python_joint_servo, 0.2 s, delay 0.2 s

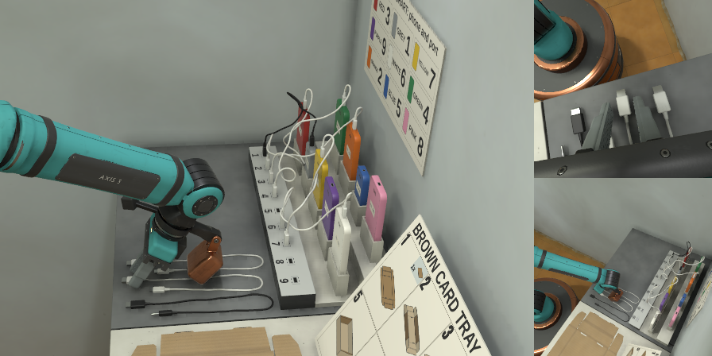R joints 7 0 123 15 84 26, 503 3 19, -40 30 -86, 61 79 0, 29. Base. Camera -72 -940 976, 57 60 -56, 74 -67 3
arm.servo_j([0.121, 0.006, 2.140, 0.258, 1.463, 0.448])
arm.gripper.move(0.029)
base.move(0.000, 0.000, 0.000)

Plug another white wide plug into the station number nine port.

arm.servo_j([0.122, 0.004, 2.145, 0.261, 1.455, 0.442])
arm.gripper.move(0.000)
